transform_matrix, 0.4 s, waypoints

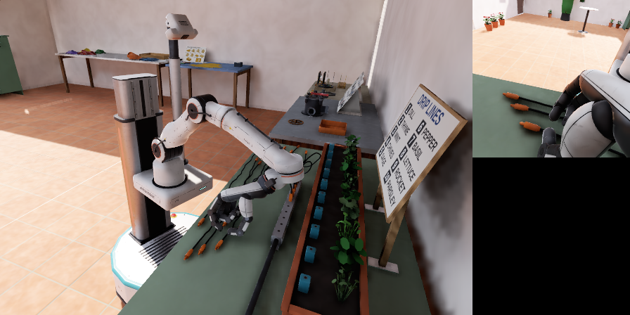R 622 -181 822, 8 -47 -88, -96 -27 5, 5, tips 25 48 155, 25 86 157, 9 61 103, -14 58 89, -31 57 81. Base. Camera 1108 -687 1420, -60 68 -43, 74 67 3
matrix: 0.261 -0.962 0.084 0.622 -0.842 -0.269 -0.467 -0.181 0.472 0.052 -0.880 0.822; gripper: 0.005; thumb: 0.025 0.048 0.155; index: 0.025 0.086 0.157; middle: 0.009 0.061 0.103; ring: -0.014 0.058 0.089; little: -0.031 0.057 0.081
base: 0.000 0.000 0.000

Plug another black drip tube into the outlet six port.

matrix: 0.261 -0.962 0.081 0.625 -0.843 -0.268 -0.465 -0.189 0.469 0.053 -0.881 0.819; thumb: 0.025 0.048 0.154; index: 0.025 0.085 0.157; middle: 0.008 0.062 0.106; ring: -0.014 0.057 0.093; little: -0.030 0.055 0.084
